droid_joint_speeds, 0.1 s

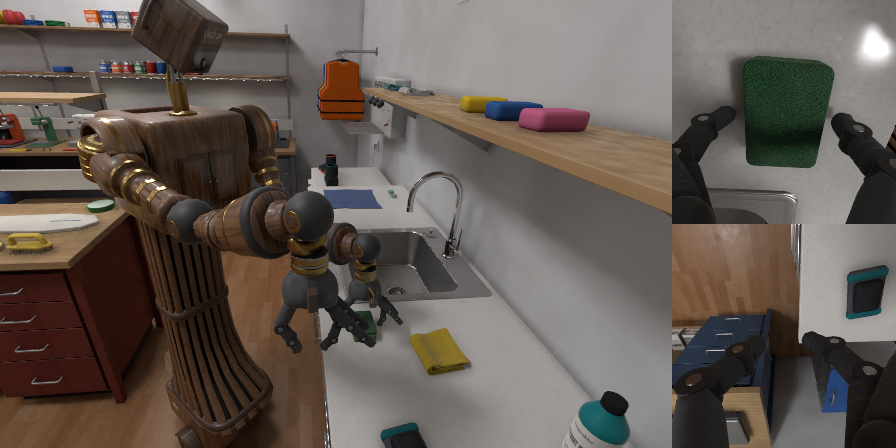R joints 72 -4 41 -6 -109 -46, 764 -212 1171, 7 -7 -100, 67 74 0, 31, tips 0 -25 145, 23 101 131, 0 23 147, -23 101 131. L joints 38 -11 66 -5 -100 51, 664 115 939, 7 -8 -99, -71 -71 0, 83, tips 0 51 145, 23 -102 129, 0 -50 147, -23 -102 129. Torso joints 866. Camera 1066 -533 1609, -56 71 -43, 78 63 2

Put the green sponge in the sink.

[0.00, 0.00, 0.00, 0.00, 0.00, 0.00, 0.76, 0.000, 0.000, 0.000, 0.000, 0.000, 0.000, 0.000, 0.000, 0.000, 0.000, 0.000, 0.000, 0.00, 0.00, 0.00, 0.00, 0.00, 0.00, 0.35, 0.000, -0.021, 0.002, 0.000, 0.000, 0.000, 0.000, 0.019, 0.001, 0.000, 0.000, 0.000, 0.000]
